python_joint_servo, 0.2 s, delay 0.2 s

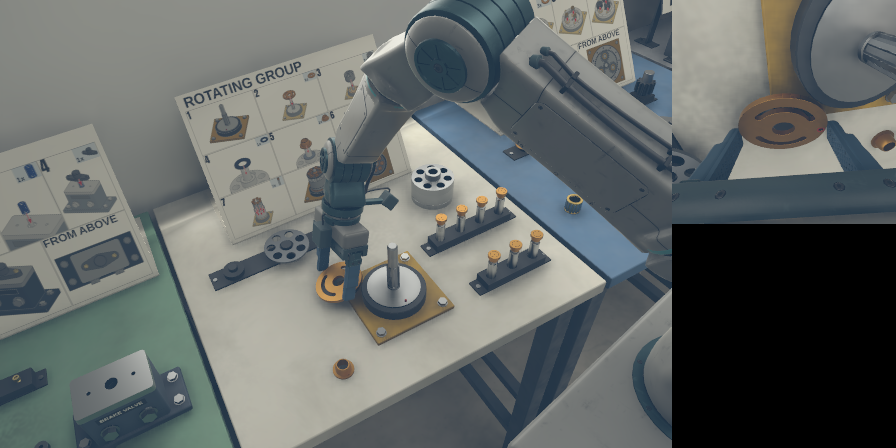R joints -18 54 -12 94 42 45 76, 576 161 30, -11 30 -95, -98 13 16, 87. Torso joints 586. Camera 51 473 746, 61 -38 -69, -60 -79 -10
arm.servo_j([-0.316, 0.936, -0.206, 1.643, 0.735, 0.778, 1.331])
arm.gripper.move(0.087)
torso.move(0.586)

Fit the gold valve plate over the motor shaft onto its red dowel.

arm.servo_j([-0.349, 0.797, -0.256, 1.662, 0.674, 0.888, 1.409])
arm.gripper.move(0.073)
